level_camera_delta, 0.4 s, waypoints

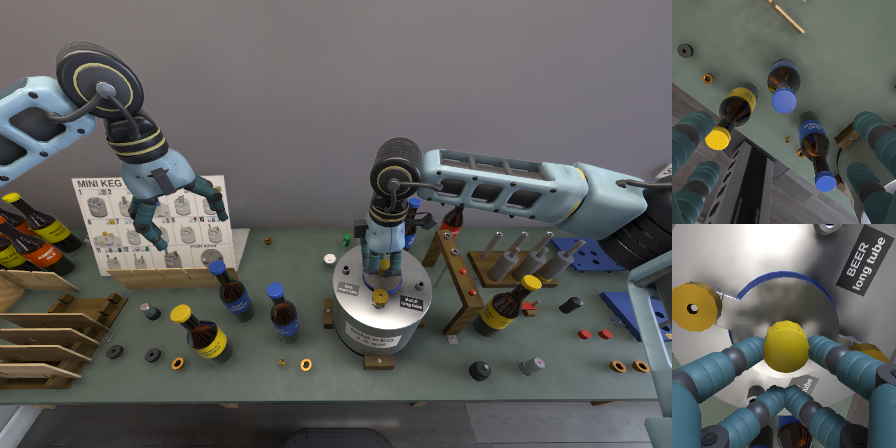R 82 401 283, -1 100 -2, 12 -2 -99, 21, tips 18 -17 130, 19 20 131, -19 5 130, -19 -5 130. L -259 296 298, 0 100 0, 75 0 66, 86, tips 19 51 131, 19 -51 131, -19 -51 131, -19 51 131. Base. Head 0 45. Camera 1369, 0 71 70, 100 0 0

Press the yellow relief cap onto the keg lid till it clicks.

R499508500500500500485t500515494i500473488m500478486r500521486 L500500500500500500500t500501500i500500500m500501501r500499500 B500500500
